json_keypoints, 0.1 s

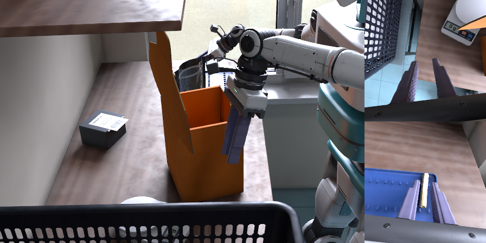R 395 -792 43, 79 -22 -57, -27 -96 0, 23. L 466 212 332, 27 11 -96, 8 -99 -9, 30. Base. Camera 693 1160 1045, -11 -84 -54, -98 17 -6
{"right": {"points": [300.7, -765.6, 111.9, 401.1, -771.4, 43.0, 389.4, -812.6, 42.8]}, "left": {"points": [433.8, 198.6, 446.6, 468.3, 186.8, 329.5, 464.3, 236.7, 334.1]}, "base": [0.0, 0.0, 0.000]}

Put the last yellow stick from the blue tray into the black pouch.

{"right": {"points": [299.8, -765.9, 96.9, 400.2, -771.8, 28.0, 388.5, -813.0, 27.8]}, "left": {"points": [433.8, 198.8, 446.6, 468.3, 186.9, 329.6, 464.2, 236.8, 334.1]}}
